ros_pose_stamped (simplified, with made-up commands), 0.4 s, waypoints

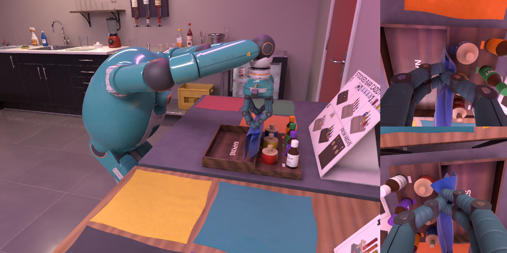R 603 -293 158, -1 0 -100, -100 0 1, 0, tips 0 -4 145, 12 4 147, -12 1 145. L 598 -110 139, 0 -1 -100, 100 1 0, 0, tips 0 4 142, 12 -6 145, -12 -7 146. Base. Camera 665 -1117 485, -30 87 -38, 95 32 -2
right_pose: {position: {x: 0.6030, y: -0.2935, z: 0.1581}, orientation: {x: 0.706, y: -0.708, z: -0.002, w: 0.002}}
right_gripper: {position: 0.0000}
right_thumb: {thumb_x: 0.0000, thumb_y: -0.0039, thumb_z: 0.1447}
right_index: {index_x: 0.0115, index_y: 0.0041, index_z: 0.1471}
right_middle: {middle_x: -0.0115, middle_y: 0.0008, middle_z: 0.1452}
left_pose: {position: {x: 0.5975, y: -0.1097, z: 0.1387}, orientation: {x: 0.705, y: 0.709, z: -0.001, w: 0.003}}
left_gripper: {position: 0.0000}
left_thumb: {thumb_x: 0.0000, thumb_y: 0.0044, thumb_z: 0.1424}
left_index: {index_x: 0.0115, index_y: -0.0063, index_z: 0.1451}
left_middle: {middle_x: -0.0115, middle_y: -0.0072, middle_z: 0.1458}
base: {forward: 0.0000, left: 0.0000, turn_left: 0.000}

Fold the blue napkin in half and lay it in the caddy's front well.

right_pose: {position: {x: 0.5983, y: -0.2939, z: 0.1494}, orientation: {x: 0.706, y: -0.708, z: -0.002, w: 0.003}}
right_thumb: {thumb_x: 0.0000, thumb_y: 0.0250, thumb_z: 0.1246}
right_index: {index_x: 0.0115, index_y: -0.0205, index_z: 0.1328}
right_middle: {middle_x: -0.0115, middle_y: -0.0188, middle_z: 0.1332}
left_pose: {position: {x: 0.5947, y: -0.1106, z: 0.1309}, orientation: {x: 0.705, y: 0.709, z: -0.001, w: 0.002}}
left_thumb: {thumb_x: 0.0000, thumb_y: -0.0096, thumb_z: 0.1344}
left_index: {index_x: 0.0115, index_y: 0.0054, index_z: 0.1399}
left_middle: {middle_x: -0.0115, middle_y: 0.0068, middle_z: 0.1394}
base: {forward: 0.0001, left: 0.0000, turn_left: 0.000}
